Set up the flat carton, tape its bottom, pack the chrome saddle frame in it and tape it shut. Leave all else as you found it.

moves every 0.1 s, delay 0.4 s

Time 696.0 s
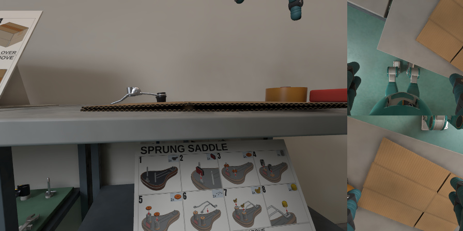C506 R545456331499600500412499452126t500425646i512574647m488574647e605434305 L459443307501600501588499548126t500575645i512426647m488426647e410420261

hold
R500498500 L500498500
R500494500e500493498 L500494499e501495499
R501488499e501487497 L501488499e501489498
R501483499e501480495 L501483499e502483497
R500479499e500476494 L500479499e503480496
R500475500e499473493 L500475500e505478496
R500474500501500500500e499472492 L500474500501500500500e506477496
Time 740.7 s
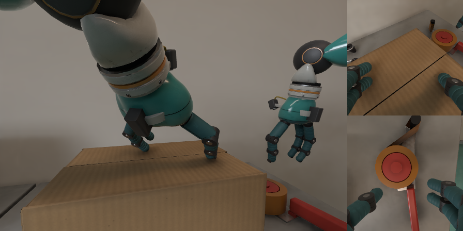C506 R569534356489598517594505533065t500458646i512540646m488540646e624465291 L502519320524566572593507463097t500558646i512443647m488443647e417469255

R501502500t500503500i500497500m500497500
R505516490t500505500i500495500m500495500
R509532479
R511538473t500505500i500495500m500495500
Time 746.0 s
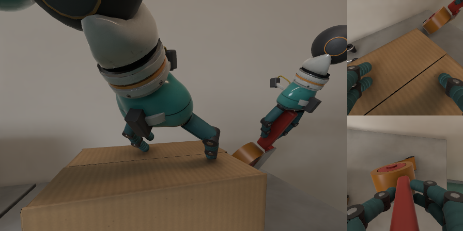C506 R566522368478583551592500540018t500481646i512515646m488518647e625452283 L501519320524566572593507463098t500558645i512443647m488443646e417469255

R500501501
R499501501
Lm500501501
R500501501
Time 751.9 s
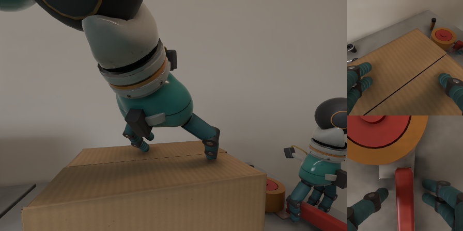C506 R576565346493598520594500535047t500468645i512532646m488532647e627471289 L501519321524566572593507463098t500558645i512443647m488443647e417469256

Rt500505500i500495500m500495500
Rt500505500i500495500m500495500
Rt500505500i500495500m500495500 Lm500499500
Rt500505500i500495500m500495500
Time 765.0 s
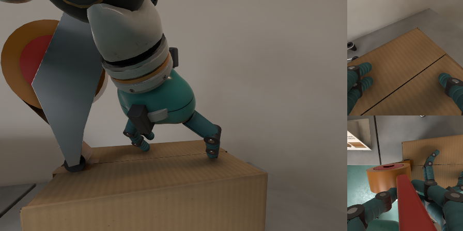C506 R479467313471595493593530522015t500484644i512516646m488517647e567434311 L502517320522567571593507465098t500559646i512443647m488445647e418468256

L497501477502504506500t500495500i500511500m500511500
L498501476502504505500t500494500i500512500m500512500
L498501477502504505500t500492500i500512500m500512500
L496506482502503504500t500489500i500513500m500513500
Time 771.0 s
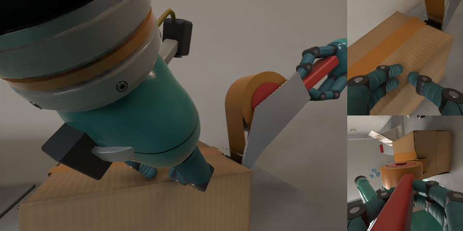C506 R563491336412542477542590506016t500484646i512517645m488517645e629453278 L499519299517563576586528457010t500513645i512488647m488483648e416464254

R488504497500499499500 Lm500513496
R483491495501499495500 Lm500514496
R482485495502500493500 Lm500514496
R483485496502500494500 Lm500515496
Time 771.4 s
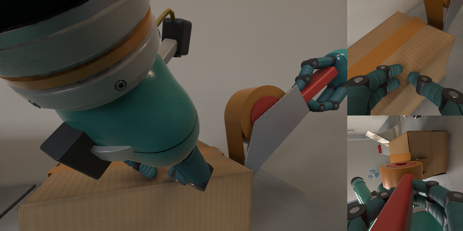C506 R563498336413544477543590506016t500484646i512517645m488517645e629454278 L499519299517563576586528457009t500513645i512488647m488485647e416464254

R484487496501500495500
R485488497501500495500
R485489497501500495500 Lm500515495
R486489497501500496500
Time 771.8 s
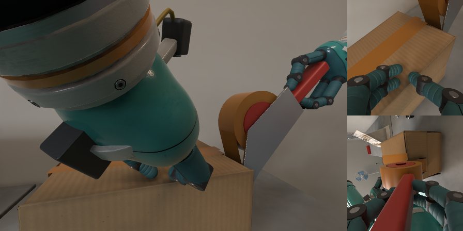C506 R558495335419555479555583510016t500484646i512517645m488517645e629453277 L499519299517563576586528457009t500513645i512488647m488486647e416464254

R486490497501500496500
R486490497501500496500
R490493498501500499500
hold
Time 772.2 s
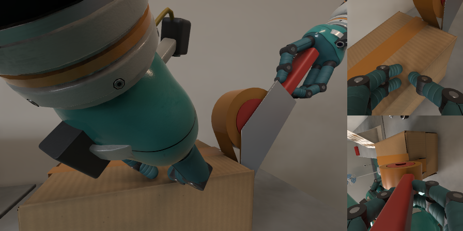C506 R553491333427565481564576512016t500484646i512517645m488517645e629452277 L498519299517563576586528458008t500513645i512488647m488487647e416464254

R497498500499500503500t500530481m500474489
Lm500514495
hold
R499497501500500503500
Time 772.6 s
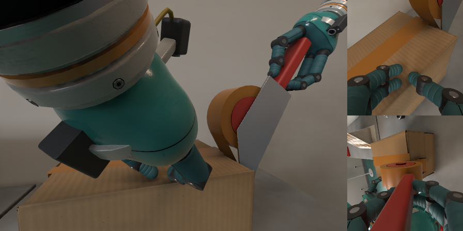C506 R549488332432571482570570514016t500484646i512517645m488517645e628451279 L498519299516563576586528458008t500513645i512488647m488488647e416464254

R511490504501500498500
R522479508502500494500 Lm500514496
R521468508502501493500
R512461505501500493500
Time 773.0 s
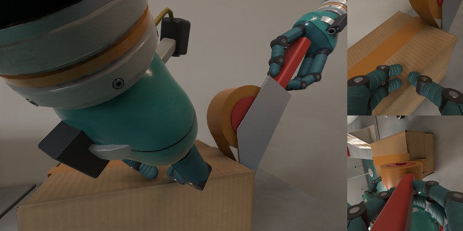C506 R549488332432571482570570514016t500484646i512517645m488517645e628451279 L498519299516563576586528458008t500513645i512488647m488488646e416464254

R507458503501500493500 Lm500512497
R505460503502500494500 Lm500511497
R503475502501500497500 Lm500510497
R501491501 Lm500509498
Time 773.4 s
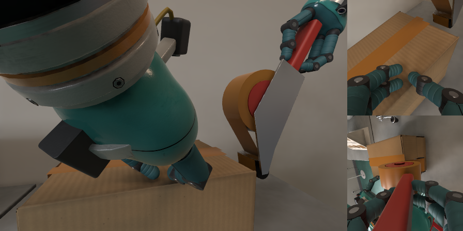C506 R556480334438577484576563515016t500484646i512516645m488517645e627451279 L498519299517563576586528458007t500513645i512488647m488490646e416464254

Rt500532480i500479492m500475490 Lm500508498
hold
R497498502500500500500 Lm500507498
R480494504501497498500 Lm500507499
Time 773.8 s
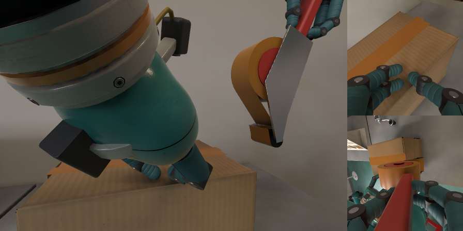C506 R558465334446583486581556517016t500484646i512516645m488517645e624450285 L498519299517563576586528458006t500513645i512488647m488491646e416464254

R462491505503495496500 Lm500507499
R452492502503495495500 Lm500507499
R452495498502496496500
R454500493501498498500 Lm500506499
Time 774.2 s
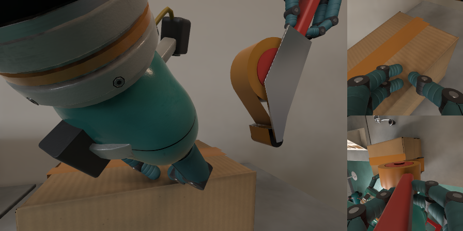C506 R557465335447584486582555517016t500484645i512516645m488517645e623450285 L498519299517563576586528458007t500513645i512488647m488490646e415464254

R457504490501499499500 Lm500505499
R468508491501500498500
R480511495501500497500 Lm500505500
R492514499502500495500
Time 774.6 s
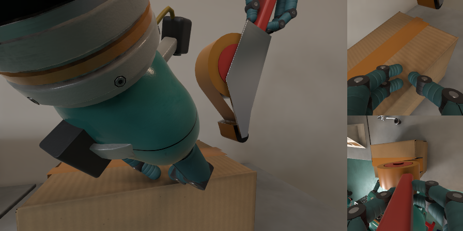C506 R537462334454588485584548525016t500484645i512516645m488517645e612448297 L499519299517563576586528457007t500513645i512488647m488490646e416464254

R499515500502500494500e498497501 Lm500504500
R501512501
Rt500528483i500475489m500471487
Lm500504500
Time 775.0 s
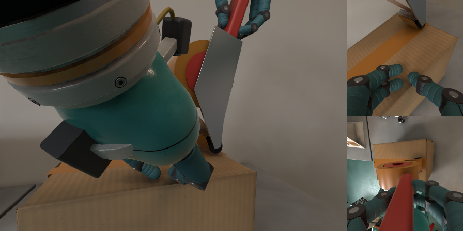C506 R525467330459590487586543526016t500484645i512517645m488517646e605448303 L499519299517563576586528457007t500513645i512488647m488490646e416464254

R501505502500500498500
hold
hold
R513505506499500499500
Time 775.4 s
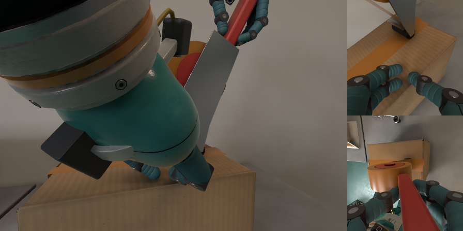C506 R525469331462592489588539527015t500486643i512518646m488519647e605447303 L499519299517563576586528457008t500513645i512488647m488489646e416464254

R526505510499501500500
R533504512499501500500 Lm500504500
R533503512499500500500
R530504511498500502500
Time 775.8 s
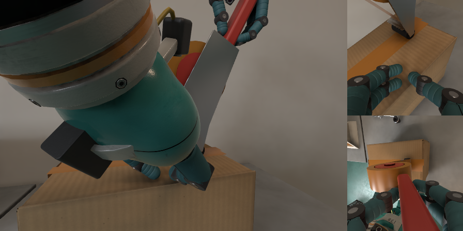C506 R525469331463592489588539527015t500486644i512518646m488518647e605447303 L499519299517563576586528457008t500513645i512488647m488488646e416464254

R526504509497500505500
R523504508497500508500
R521504507497500509500
R520502507497500510500 Lm500504500
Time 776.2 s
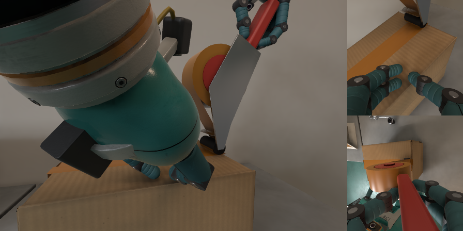C506 R538470335459590487587543526015t500485644i512518646m488518647e611449299 L499519299517563576586528457008t500513645i512488647m488488647e416464254

R519502507497500511500t500531482i500478491m500474488
R517509506496501512500
R514515505495500512500
R514518505495500513500
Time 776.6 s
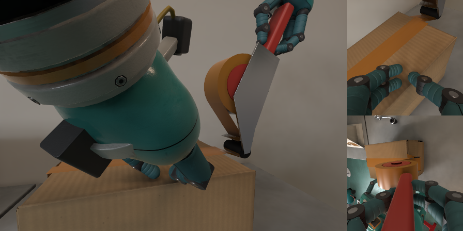C506 R546471338450585484582552524016t500484645i512516645m488517646e617451293 L499519299517563576586528457008t500513645i512488647m488488647e416464254

R513518505496500513500
R513518504496500513500
R512518504496500514500
R510518504495500515500
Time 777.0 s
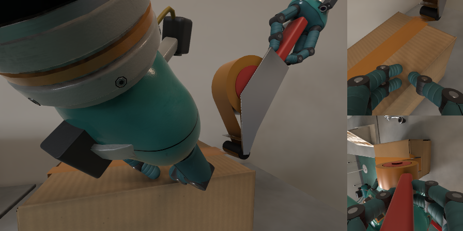C506 R554476340436574479571568520016t500484645i512516645m488517646e622452288 L499519299517563576586528457008t500513645i512488647m488488647e416464254

R508518503495500515500
R504517501495500516500
R501515500495500515500
R499509501496500511500
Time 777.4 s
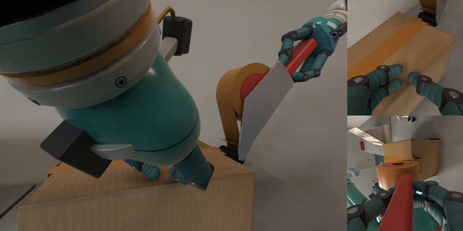C506 R559484342423559475556581516016t500484645i512516645m488517646e625453285 L499519299517563576586528457008t500513645i512488647m488488647e416464254

R496502500 Lm500504499
Lm500505499
hold
R494500499 Lm500506499
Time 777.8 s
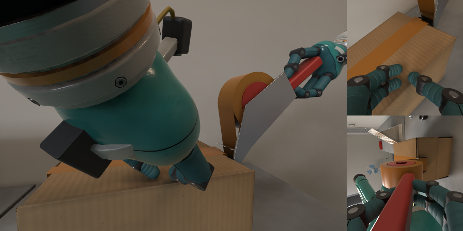C506 R561490343413542473541591510016t500484645i512517645m488517645e625455286 L499519299517563576586528457008t500513645i512488647m488487647e415464254

R494506498
R494514498499499503500
R493517498 Lm500507499
R492515498499499503500
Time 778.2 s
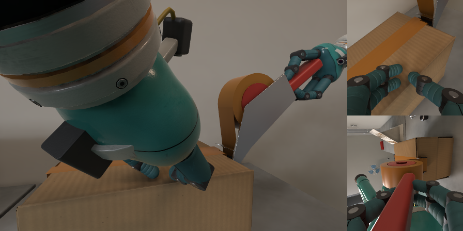C506 R561491343413542473540591510016t500485645i512518645m488517645e625455286 L499519299517563576586528457009t500513645i512488647m488486647e416464254

R488503497500499499500
R484491495501499495500 Lm500508499
R482485495502499493500 Lt500501500
R482485495502499493500
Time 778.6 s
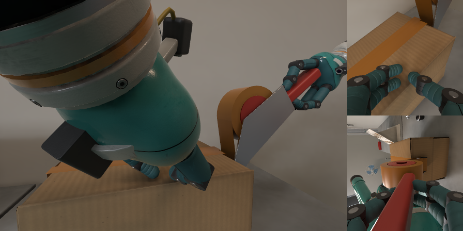C506 R561497343414543474542590511016t500485645i512518645m488517645e625456286 L499519299517563576586528457009t500513645i512488647m488486647e416464254

R483487496501499494500 Lm500508498
R485489496501500495500
R485489496501500496500 Lt500499500
R486489496502499496500
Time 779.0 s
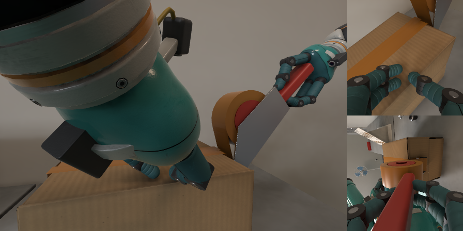C506 R556494341420555475553583515016t500484645i512517645m488517645e625454285 L499519299517563576586528457009t500513645i512488647m488487647e416464254

R486489497502499495500
R486489497501500496500
R490493498500500499500
hold
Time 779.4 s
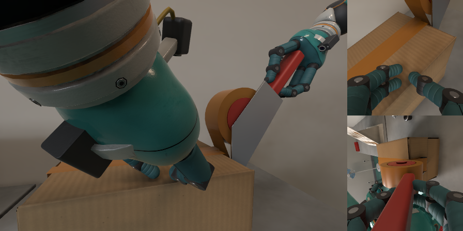C506 R551490339427565477563576517016t500485645i512518645m488517645e625453285 L499519299517563576586528457008t500513645i512488647m488488647e416464254

hold
R508487504501500498500
R517475507502500493500
R516467506503500492500
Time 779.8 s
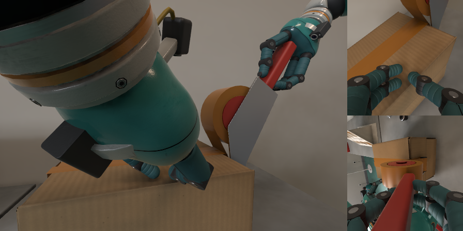C506 R547488338433571479569570519016t500485645i512518645m488517645e624453286 L499519299517563576586528457008t500513645i512488647m488488646e416464254

R509463504502500493500
R505460504502500494500
R504462504502500495500e487493512
R503476502501500497500
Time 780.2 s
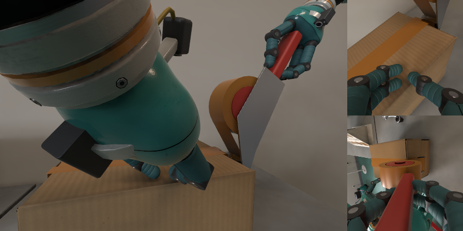C506 R552481340439577480574564520016t500484645i512517645m488517645e623452287 L499519299517563576586528457008t500513645i512488647m488488646e416464254

hold
hold
hold
R503513511506499497500
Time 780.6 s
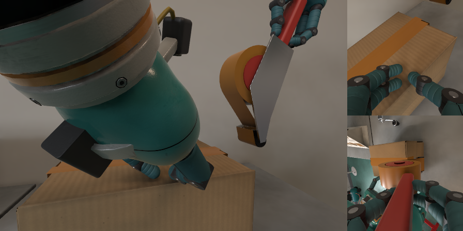C506 R554465340446583483579556523016t500484645i512517645m488517645e619450291 L499519299517563576586528457008t500513645i512488647m488488646e416464254

R505527521512498492500
R507533525514497490500 Lm500506499
R506532525515497491500
R507533525515497491500
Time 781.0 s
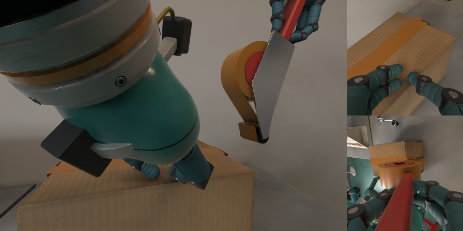C506 R555465341447583484580555524016t500484645i512517645m488517645e618450292 L499519299517563576586528457008t500513645i512488647m488488646e416464254

R507533524515498491500 Lm500506500
R507533524515498491500
R506533524515497490500
R506532523515497490500
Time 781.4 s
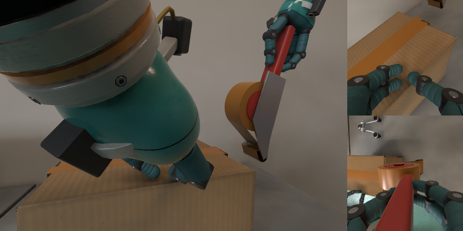C506 R557480352461592501586536537016t500484645i512517646m488517646e618451292 L499519299517563576586528457008t500513645i512488647m488488646e416464254

R505531520514498492500
R505530513513499496500
R505529506511499500500
R505528500510500503500
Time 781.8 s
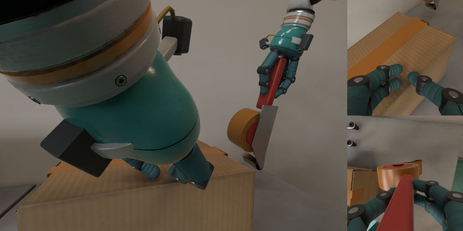C506 R560495363475594521588513546016t500484645i512517646m488517646e619453292 L499519299517563576586528457008t500513645i512488647m488488647e416464254

R504526496509500505500
R503526494508500505500
R504525493507500505500t500528484i500478491m500476491 Lm500505499
R507523487t500524488i500481493m500480493
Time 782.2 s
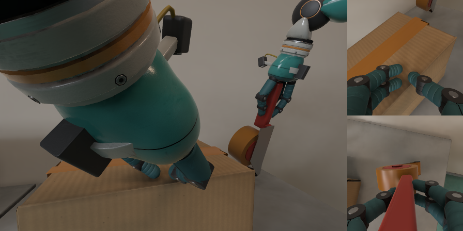C506 R563508368479590537588500548016t500485645i512517646m488517646e622454289 L499519299517563576586528457008t500513645i512488647m488488647e416464254

R511520480499500500500t500521490i500483494m500482494
R513520476495500498500t500519491i500486495m500484494
R514524476493500497500t500517492i500488496m500485495
R513526478492500496500t500515493i500490497
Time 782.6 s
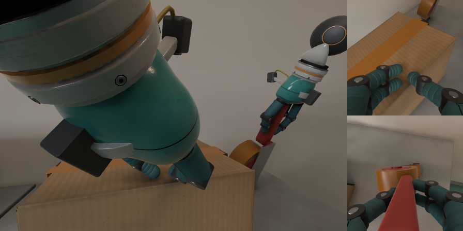C506 R564519365474584547588500548016t500485645i512517646m488518646e626453283 L499519299517563576586528457008t500513645i512488647m488488647e416464254

R513527479492500496500m500486495
R511529480492500497500t500515494i500491498
R511530482492501497500i500492498
R509530485493501496500
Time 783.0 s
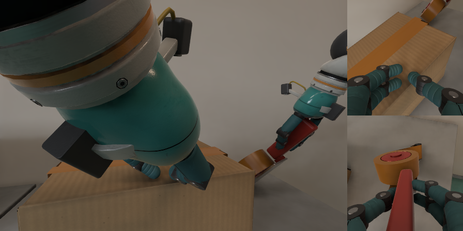C506 R570528355477588542588500548017t500484645i512517646m488518647e628451278 L499519299517563576586528457008t500513645i512488647m488488647e416464254

R508531487493500496500
R506530489493500497500
R506530491493500497500t500515493i500493498m500487495
R504527493494500498500t500515494
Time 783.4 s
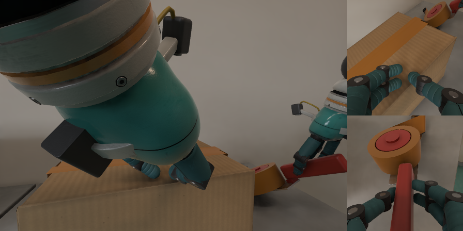C506 R575540346482593533588500548017t500483645i512516646m488518647e629451277 L499519299517563576586528457008t500513645i512488647m488488646e416464254

R503524495495500498500t500514494m500488496
R502522496495500498500
R501521497496500497500t500511496i500494499m500492498
R500513499t500503499i500497499m500498499
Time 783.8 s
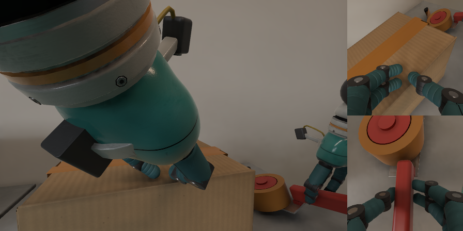C506 R578553341487596524588500548018t500482645i512517646m488518647e627454281 L499519299517563576586528457008t500513645i512488647m488488646e416464254

R500504500499500499500t500499501i500499500m500501500
R500501500t500497500i500501499m500503499
Rt500496500i500502499m500504500
Rt500495500i500503500m500505500
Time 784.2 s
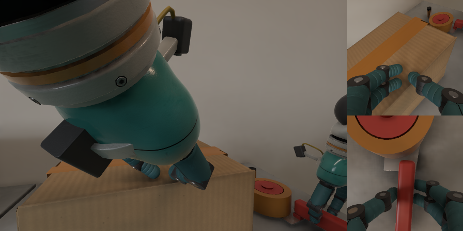C506 R578563339490598519588500548018t500483645i512519647m488517647e626459286 L499519299517563576586528457008t500513645i512488647m488488646e416464254

Rt500488500i500512500m500512500
Rt500485500i500516500m500515500
Ri500512500 Lm500504500
hold
